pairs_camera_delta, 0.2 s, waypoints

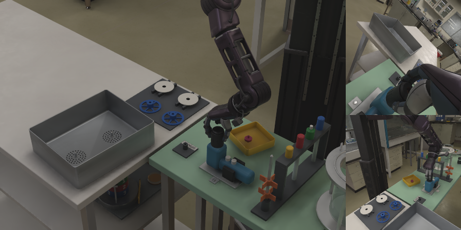R 126 58 1627, 0 79 61, -83 -34 45, 29, tips 11 18 104, 20 59 105, 5 60 105, -8 36 47, -18 35 42. Base. Camera 1164, -1 -79 -61

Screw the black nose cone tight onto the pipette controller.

position x=+1 y=+0 z=+0 rotation rx=+0.0 ry=-0.3 rz=-0.4 grip=-1 thumb thumb_x=+0 thumb_y=-2 thumb_z=+0 index index_x=+0 index_y=+1 index_z=+0 middle middle_x=+0 middle_y=+1 middle_z=+0 ring ring_x=+0 ring_y=+0 ring_z=+0 little little_x=+0 little_y=+0 little_z=+0 | base forward=+0 left=+0 turn_left=+0.0
